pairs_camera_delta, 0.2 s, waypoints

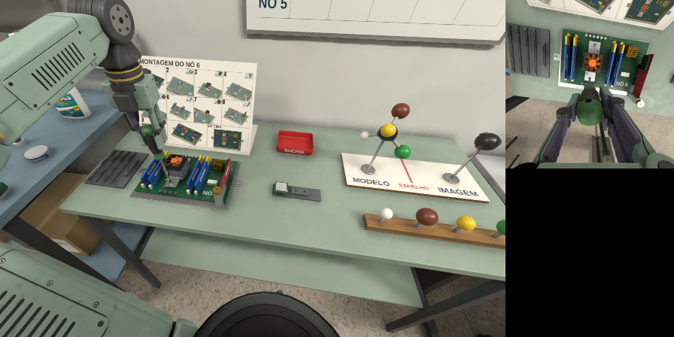R -246 -74 533, 0 70 72, 100 2 -1, 32. Base. Head 9 46. Camera 529, 0 -70 -72

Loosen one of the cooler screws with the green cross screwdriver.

position x=+1 y=+1 z=+3 rotation rx=+0.0 ry=-18.5 rz=-19.0 grip=-9 | base forward=+0 left=+0 turn_left=+0.0
